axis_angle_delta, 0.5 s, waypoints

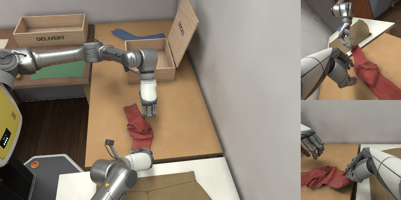R 634 -98 883, 3 64 -77, 100 -6 0, 0, tips 17 39 135, 26 54 135, 6 54 137, -11 52 131. L 665 84 917, 0 0 -100, -3 100 0, 33, tips 14 -26 134, 25 -75 135, 6 -75 135, -12 -76 131. Base. Camera 621 -522 1697, 7 65 -76, 100 -9 1

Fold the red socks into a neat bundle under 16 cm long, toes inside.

right position: 0.0 0.0 0.0; thumb: 0.2 1.6 -0.5; index: -0.3 -0.9 -0.4; middle: 0.0 -0.6 -0.3; ring: 0.0 0.1 0.0
left position: -0.7 -1.4 -1.7; rotation: 0.15 0.06 0.99 13.7; gripper: 2.9; thumb: 0.0 -0.3 0.0; index: 0.0 0.3 0.0; middle: 0.0 0.3 0.0; ring: 0.0 0.3 0.0
base: 0.0 0.0 0.0
